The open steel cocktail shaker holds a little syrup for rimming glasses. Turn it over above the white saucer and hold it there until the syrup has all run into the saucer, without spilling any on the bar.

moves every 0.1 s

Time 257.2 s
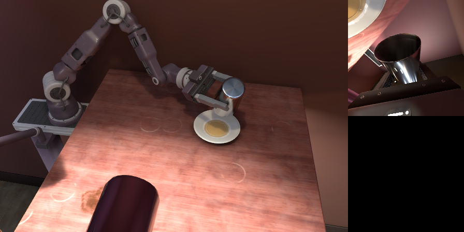C544 R538638412570481431559461570071e451605477

hold
hold
R501500500499500501500
hold
hold
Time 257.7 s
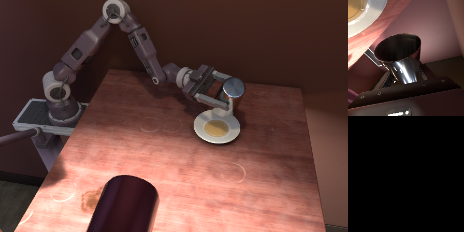C544 R538638412570482431560463571071e451605477

hold
R501499501500500501500
hold
R500500500499499501500
R500500500
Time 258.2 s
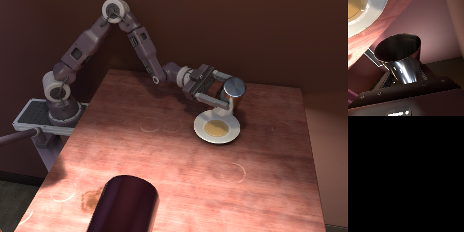C544 R539638413571483432560464571071e451605477

hold
hold
R501500501500500501500
hold
R500499500
